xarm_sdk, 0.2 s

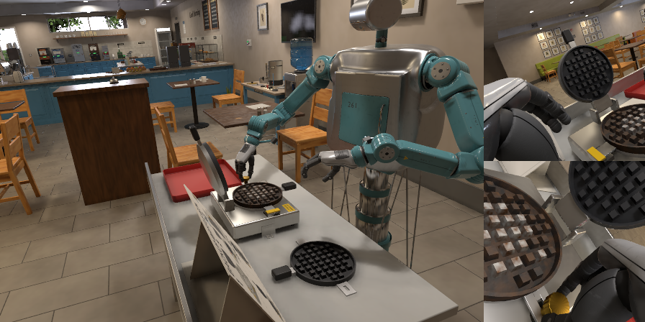R 468 -288 107, 0 -1 -100, 99 15 0, 12, tips 16 27 125, 16 65 126, 6 43 67. L 442 68 220, 12 -58 -81, -81 42 -42, 56, tips 15 -11 125, 21 -82 126, 4 -83 125. Base. Camera 1176 737 652, -52 -77 -35, -81 58 -6
right.set_servo_cartesian([467.9, -287.7, 106.9, -179.7, 0.5, 98.7])
right.set_gripper_position(110)
right.move_thumb(16.2, 26.8, 124.5)
right.move_index(15.5, 65.1, 125.6)
right.move_middle(6.3, 43.4, 67.0)
left.set_servo_cartesian([442.0, 68.5, 219.6, -152.8, -24.6, -129.6])
left.set_gripper_position(497)
left.move_thumb(15.1, -11.4, 124.6)
left.move_index(21.1, -82.3, 125.7)
left.move_middle(4.2, -82.8, 125.3)
base.move(0.0, 0.0, 0.0)

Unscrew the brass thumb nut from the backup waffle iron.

right.set_servo_cartesian([468.0, -287.5, 105.9, -179.9, 0.1, 125.2])
right.set_gripper_position(0)
right.move_thumb(16.5, 44.3, 119.5)
right.move_index(17.9, 48.6, 120.7)
right.move_middle(6.3, 43.4, 64.0)
left.set_servo_cartesian([442.2, 68.6, 219.3, -152.8, -24.6, -129.6])
left.set_gripper_position(498)
left.move_thumb(15.2, -11.0, 124.6)
left.move_index(21.1, -82.5, 125.7)
left.move_middle(4.2, -82.7, 125.4)
